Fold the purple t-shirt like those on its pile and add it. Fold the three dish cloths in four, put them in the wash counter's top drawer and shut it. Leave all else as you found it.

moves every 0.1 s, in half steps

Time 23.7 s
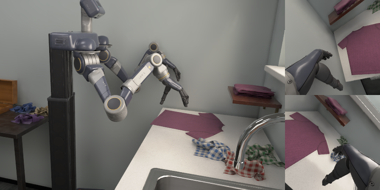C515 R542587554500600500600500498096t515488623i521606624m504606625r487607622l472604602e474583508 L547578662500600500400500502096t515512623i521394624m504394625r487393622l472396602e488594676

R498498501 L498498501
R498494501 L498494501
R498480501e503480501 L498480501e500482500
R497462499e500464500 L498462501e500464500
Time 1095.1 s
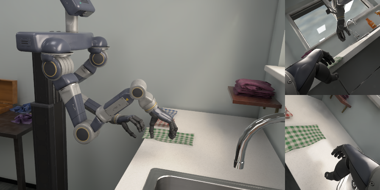C515 R525609503500600501598500518065t515507624i521587626m504586625r488587622l472589609e444609504 L498632560565562456449579535038t515480624i521427625m504427625r487426621l472424609e384596614

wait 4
R499498503
hold
hold
hold
L504500500
L511498499
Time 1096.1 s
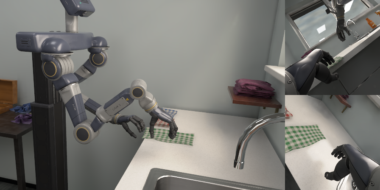C515 R525609503500600501598500518065t515507624i521587626m504586625r488587622l472589609e445609504 L499632560565562456449579535038t515480624i521427625m504427625r487426621l472424609e385597615

L516498497
L520498495
L524498495
L524496495
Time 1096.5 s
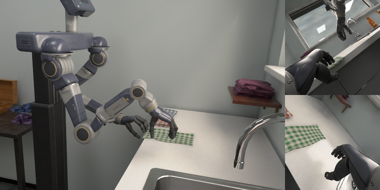C515 R526609503500600501598500518065t515507624i521587626m504586625r488587622l472589609e445609504 L504632558565562456449579535038t515480624i521427625m504427625r487426621l472424609e389600615

L522496496
L522498494499500503500
L518498496
L513498498
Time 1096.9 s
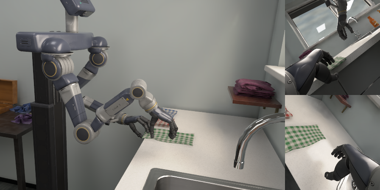C515 R526609503500600501598500518065t515507624i521587626m504586625r488587622l472589609e445609504 L509632557564563456448578535038t515480624i521427625m504427625r487426621l472424609e393604617

hold
L500498500
hold
hold
Lt500495500i500503500m500504500r500504500l500503500
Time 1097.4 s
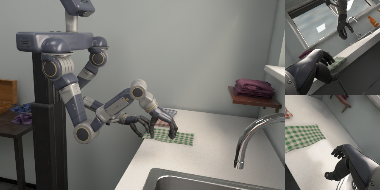C515 R525609503500600501598500518065t515507624i521587626m504586625r488587622l472589609e445609504 L510632557564563456448578535038t515480624i521427625m504427625r487426621l472424609e394605617

Li500504500m500505500r500505500l500504500
Lt500495500i500504500m500505500r500505500l500504500
Lt500496500i500504500m500505500r500505500l500505500
Lt500496500i500504500m500505500r500505500l500505500
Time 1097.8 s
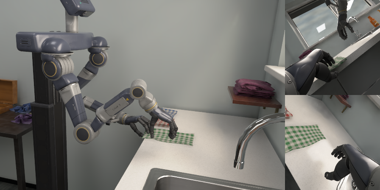C515 R525609503500600501598500518065t515507624i521587626m504586625r488587622l472589609e445609504 L510632557564563456448578535026t515473624i521432625m504433625r487433622l472430609e394605617

Lt500496500i500504500m500505500r500505500l500505500
Lt500496500i500504500m500505500r500505500l500506500
Lt500496500i500504500m500505500r500505500l500506500
Lt500496500i500504500m500505500r500505500l500506500
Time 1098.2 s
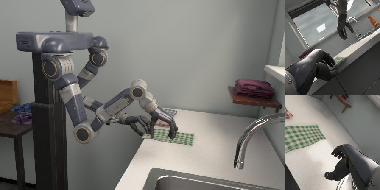C515 R525609503500600501598500518065t515507624i521587626m504586625r488587622l472589609e445609504 L510631557564562456448578535016t516469624i521437625m504438626r487439622l472438610e394605617

Lt499496500i500504500m500506499r500505500l500506500
Lt499495500i500504500m500507499r500505500l500506500
Lt500495500i500505500m500507499r500505500l501506500
Lt500495500i500505500m500502499r500505500l501506500
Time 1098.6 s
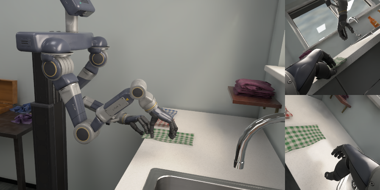C515 R525609503500600501598500518065t515507624i521587626m504586625r488587622l472589609e445609504 L510631557565562456448578535007t515463625i521441626m504441627r487445622l472445610e394605617

Lt500495500i500506500r500506500l500506500
Lt500495500i500507500r500506499l500505499
Lt500494500i500503499r501507499
Lt500493499r501502499
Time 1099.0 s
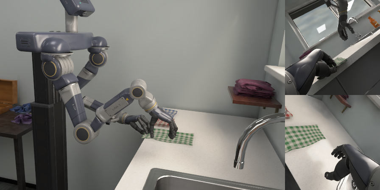C515 R525609503500600501598500518065t515507624i521587626m504586625r488587622l472589609e445609504 L509630557565562455449579535003t515459625i521442627m504442626r487447623l472451609e394604617

Lt500493499
L498508501501500502500t501485494i499514496m500505498r501505498l500498500
Lt503472485i498522492m500509496r501506497
Lt502478489i498519494m500507497
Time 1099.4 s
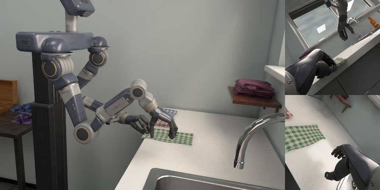C515 R525609503500600501598500518065t515507624i521587626m504586625r488587622l472589609e445609504 L509630557565562455449579535000t515456624i520442627m503443625r487449622l472449609e394604617

L499508503t502480491i499517494r501504498
L499506503i501518494
Lt503478490i500518493r500502499
L498504501503500501500t503477489i499519492m501506497
L498504501t502476488r500502499
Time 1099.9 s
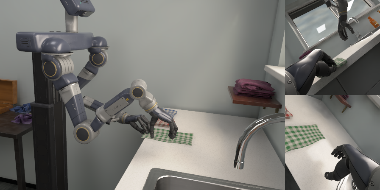C515 R525609503500600501598500518065t515507624i521587626m504586625r488587622l472589609e445609504 L509630557565562456449578535000t515456624i521443627m504443625r487449621l472449609e394605617

L499502503t503475488i499520492m501507497
L499500503t503474487
L498500501501500502500t502473487i497521492r501502499
L498500501t503473486m500507497
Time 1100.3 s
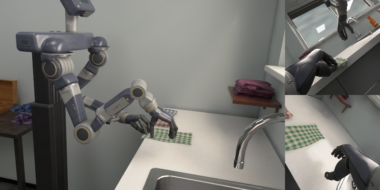C515 R525609503500600501598500518065t515507624i521587626m504586625r488587622l472589609e445609504 L510630557564563456448578536000t515455624i528447626m504443625r488450621l472449609e394605618

L498498501501500502500t503473486r500502499
Lt504475487i491514494r500501500
L500498500t503480491i492511495m500506498
L500496500t503485494i494510496m500505498r500499500
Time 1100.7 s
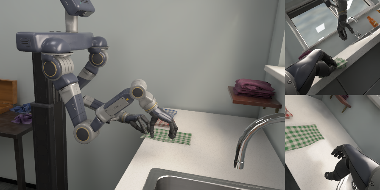C515 R525609503500600501598500518065t515507624i521587626m504586625r488587622l472589609e445609504 L509630557564564456448577536000t512453623i524447626m503443625r488451621l472449609e394605619

Lt504491497i497508497m501504499r500499500
L501496502500500500500t504496499i497506498m501503499
L498498501501500502500t505495499r500498501
Lt505494498i498508497
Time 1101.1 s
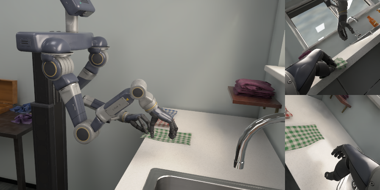C515 R526609503500600501598500518065t515507624i521587626m504586625r488587622l472589609e445609504 L509629557563564457447577536000t510453623i522447626m503441626r488450621l472449609e395605620

Lt506492498m501505498r500499500
Lt506491497i498509497m501506498
Lt506490496i498510496
Lt506489496
Lt507488495i499511495m501507497
Lt507487495e495496480
Lt507486494i499512495e490492467
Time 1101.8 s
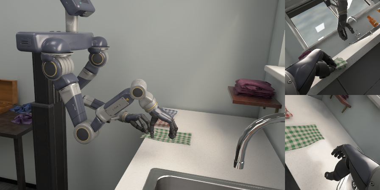C515 R526609503500600501598500518065t515507624i521587626m504586625r488587622l472589609e445609504 L510629557563564457447577537000t510453623i522447626m504440626r488449621l472449609e394605619

Lt507485494i498513495m500508497e491492464
L498498501e494494474
L500496500e502500495
L501492502501504502500e510508520
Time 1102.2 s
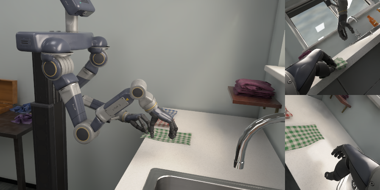C515 R525609503500600501598500518065t515507624i521587626m504586625r488587622l472589609e445609504 L510629557563564457447577537000t510453623i522447626m503441626r488449621l472449609e393603614

L503486501501506506500
L504478500502506508500
L509468500502508508500e531518541
L511466499500510509500e525514506
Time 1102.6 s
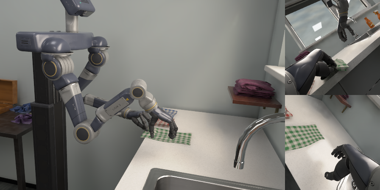C515 R525609503500600501598500518065t515507624i521587626m504586625r488587622l472589609e444609504 L511624557557568454446573541000t510453623i522447626m503441626r488449621l472449609e398607623

R498500501 L512464497500512513500e524516481
L513462496502514517500
L519464497503514519500
L521466498503512521500
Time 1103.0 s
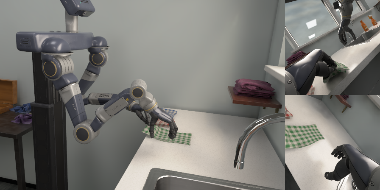C515 R525609503500600501598500518065t515507624i521587626m504586625r488587622l472589609e444609504 L514617555544574450442566547000t510453623i522447626m503441626r488449621l472449609e406611618

L521468497507506523500
L522470496508500525500
L524472495508496525500
L525472492508496525500
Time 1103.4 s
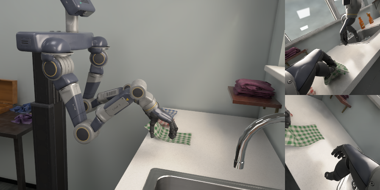C515 R526609503500600501598500518065t515507624i521587626m504586625r488587622l472589609e444609504 L519611555529584454432552551000t510453623i522447626m503441626r488449621l472449609e423617619

L527474491507496523500
L528478493505496524500
L530482492506496526500
L529484490508498525500
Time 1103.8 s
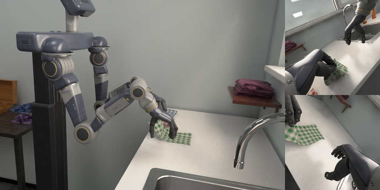C515 R526609503500600501598500518065t515507624i521587626m504586625r488587622l472589609e444609504 L525607553514590459422535551000t510454623i522447626m503441626r488449621l472449609e447617623

L530488490510498524500
L533492490510496524500
L535498490509494522500
L537500489511494522500
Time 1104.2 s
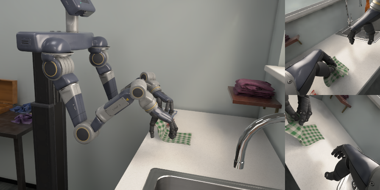C515 R526609503500600501598500518065t515507624i521587626m504586625r488587622l472589609e444609504 L532605551498594466416517551000t510454623i522447626m503441626r488449621l472449609e467612623

L540502487512496521500
L544506485512496521500
L545508487511494523500
L543508488511494523500
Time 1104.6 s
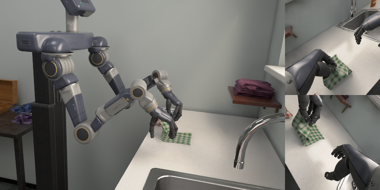C515 R526609503500600501598500518065t515507624i521587626m504586625r488587622l472589609e444609504 L541607548483595474412497548000t510454623i522447626m503441626r488449621l472449609e482603619

L541510489512496521500
L540512487511496522500
L539516488508498521500t507482492i498514494m501508496r500501500
L536522491508498521500
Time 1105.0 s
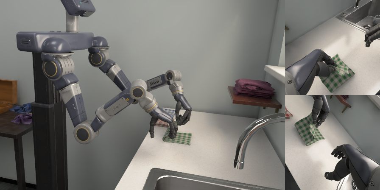C515 R526609503500600501598500518065t515507624i521587626m504586625r488587622l472589609e444609504 L550610546467593481414478545000t510453623i522447626m503441626r488449621l472449609e493593613

L534528492505500520500t508479490i498516493m501509495
L531530491505500520500t507482493i498513495m501508497
L528528493504500518500t507483493
L522526494503498514500t507479490i495513494m500510496r500501500
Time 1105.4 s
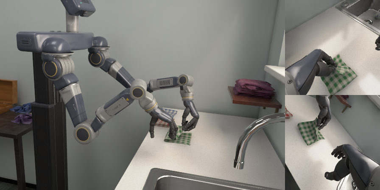C515 R526609503500600501598500518065t515507624i521587626m504586625r488587622l472589609e444609504 L557616544453587485418463544000t510453623i523448626m504440626r488450621l472449609e499584607

L516524497503498512500t507480491
L513518498504500507500t507484493i498512495m501508496
L508510498502500504500t509485494
L503506501502500504500
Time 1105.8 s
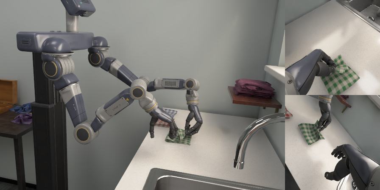C515 R526609503500600501598500518065t515507624i521587626m504586625r488587622l472589609e444609504 L560620543447584487421456543000t509453622i521447626m504440626r488450621l472449609e502578603

L500504500i499512495
hold
hold
hold
hold
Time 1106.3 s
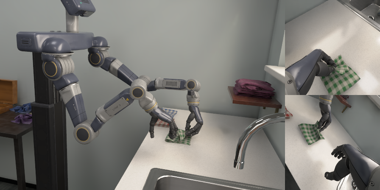C515 R526609503500600501598500518065t515507624i521587626m504586625r488587622l472589609e444609504 L560621543446583487421455543000t509453622i521448626m504440626r488450621l472449609e502577603

hold
hold
L498498501502496499500
L498500501505494497500
L498502501510492497500
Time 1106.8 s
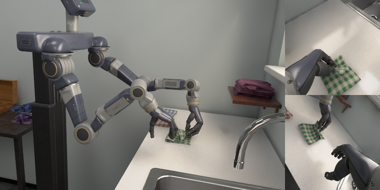C515 R526609503500600501598500518065t515507624i521587626m504586625r488587622l472589609e444609504 L561621543447584488420455539000t509453622i521448626m504440626r488450621l472449609e502577603

L500504500512488497500
L502504499513488496500
L499504498514488497500
L499504498514488497500
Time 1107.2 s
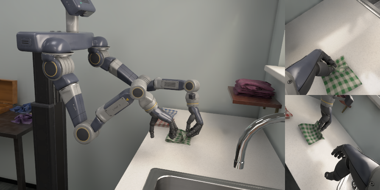C515 R526609503500600501598500518065t515507624i521587626m504586625r488587622l472589609e444609504 L561622543450586492416453526000t509453622i521448626m504440626r488450621l472449609e502576600

L500506500513488496500
L500502500510490497500
L500500500506492499500
L498500501504496498500
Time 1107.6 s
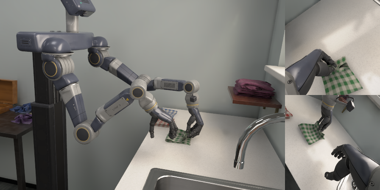C515 R526609503500600501598500518065t515507624i521587626m504586625r488587622l472589609e444609504 L562623542452587495413453517000t509453622i521447626m504440626r488450621l472449609e502575598

hold
hold
hold
hold
L500500500504496500500
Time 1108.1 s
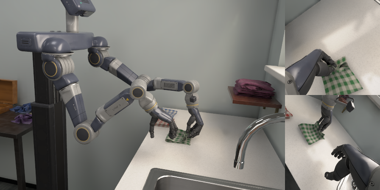C515 R526609503500600501598500518065t515507624i521587626m504586625r488587622l472589609e444609504 L562624542452588495413453517000t509453622i521447626m504440626r488450621l472449609e502575598

L504502498509490500500
L505502497508488498500
L505502497508490498500
hold
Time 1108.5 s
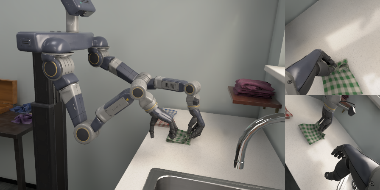C515 R526609503500600501598500518065t515507624i521587626m504586625r488587622l472589609e444609504 L564624542453588497412453507000t509453622i521447626m504440626r488450621l472449609e502571594

L498498501502498499500
hold
hold
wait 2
L495498503
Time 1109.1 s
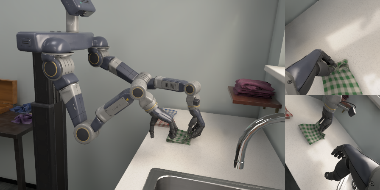C515 R526609503500600501598500518065t515507624i521587626m504586625r488587622l472589609e444609504 L564624542453588497412453507000t509453622i521447626m504440626r488450621l472449609e502571594

hold
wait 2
Lt508486494m500509496
Lt507494497i499506497m500505497r500496500l499496501
Lt507508501i500494500m500499499r499489501l500492501
